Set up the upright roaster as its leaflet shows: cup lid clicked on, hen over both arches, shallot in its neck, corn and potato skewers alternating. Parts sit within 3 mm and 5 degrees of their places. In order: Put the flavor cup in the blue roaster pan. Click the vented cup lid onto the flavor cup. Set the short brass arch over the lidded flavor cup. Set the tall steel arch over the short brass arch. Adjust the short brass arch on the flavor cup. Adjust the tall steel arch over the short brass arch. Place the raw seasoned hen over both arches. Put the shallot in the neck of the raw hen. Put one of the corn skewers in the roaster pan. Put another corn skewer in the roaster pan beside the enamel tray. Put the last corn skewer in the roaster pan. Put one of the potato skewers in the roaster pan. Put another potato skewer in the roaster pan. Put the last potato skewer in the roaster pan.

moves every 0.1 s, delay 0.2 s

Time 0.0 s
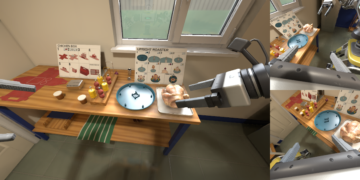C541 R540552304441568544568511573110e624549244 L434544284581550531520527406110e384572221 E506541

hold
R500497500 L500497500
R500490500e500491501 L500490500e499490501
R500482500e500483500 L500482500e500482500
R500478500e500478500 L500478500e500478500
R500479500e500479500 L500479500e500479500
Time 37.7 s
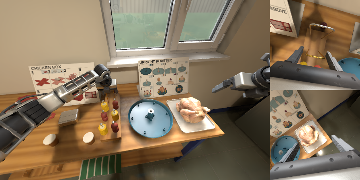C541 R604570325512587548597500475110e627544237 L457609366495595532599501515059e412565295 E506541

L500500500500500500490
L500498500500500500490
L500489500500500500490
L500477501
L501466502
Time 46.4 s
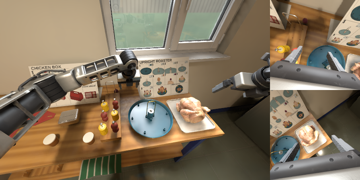C541 R604569325512587548597500475110e627544237 L486587361494593537599500515084e425547307 E506541

L460494528
L461494528
L464497526
L468501522
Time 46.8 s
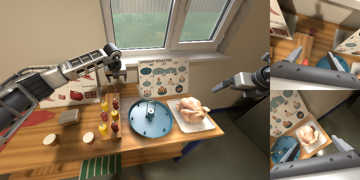C541 R604569325512587548597500475110e627544237 L468585374494592538599500515084e418544305 E506541

L477506515
L489511508501500500500
L497510503
hold
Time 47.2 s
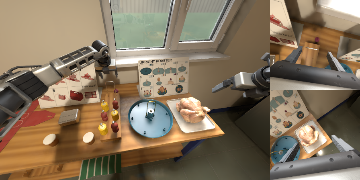C541 R604569325512587548597500475110e627544237 L456586383494592538599500515084e416544305 E506541

hold
L499509501
L497517502499500500500
L497522502
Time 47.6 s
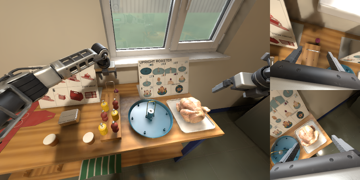C541 R604569325512587548597500475110e627544237 L455588383494592538599500515084e416545304 E506541

L499523502
L499524501
L499521500500500500500
L500518500
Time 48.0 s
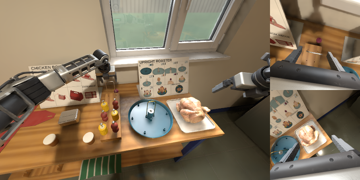C541 R604569325512587548597500475110e627544237 L455598384494593537599500515084e417549304 E506541

L500513500
L500507500
L500502500
hold
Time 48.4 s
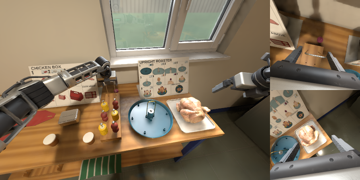C541 R604569325512587548597500475110e627544237 L454605384494593537599500515084e417552303 E506541

hold
L500500500500500500460
L500500500500500500460
L500500500500500500460
L500500500500500500490
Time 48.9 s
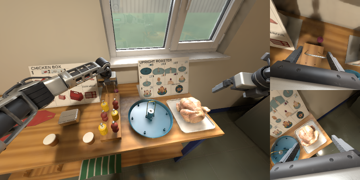C541 R604569325512587548597500475110e627544237 L454605384494593537599500515061e417552303 E506541

L500498500500500500490
L500488500500500500490
L500475500
L501463499500501500500
L504456496500503500500
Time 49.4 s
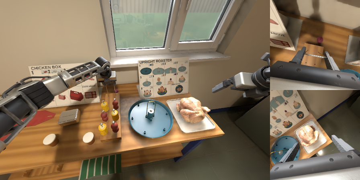C541 R604569325512587548597500475110e627544237 L454602384495593537599500515061e417549304 E506541

L511462485499509500500
L519474475499516500500
L522483471500518500500
L523488470500519499500
